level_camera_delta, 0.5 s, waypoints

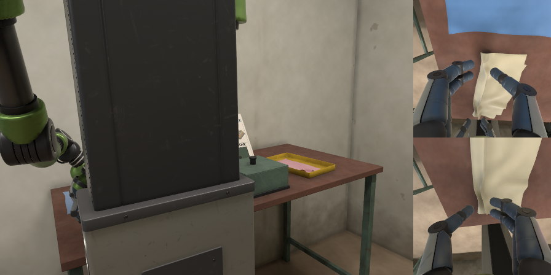R -362 419 850, 0 100 0, 89 0 45, 28, tips 0 -23 146, 12 22 147, -12 22 147. L -442 420 1012, -1 100 0, 89 1 45, 29, tips 0 23 145, 12 -22 146, -12 -22 147. Base. Camera 474, -1 20 98, 100 4 0

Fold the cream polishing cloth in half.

R502500500500501500501t500500500i500500500m500500500 L502499501501502500501t500500500i500499500m500500500 B500498500
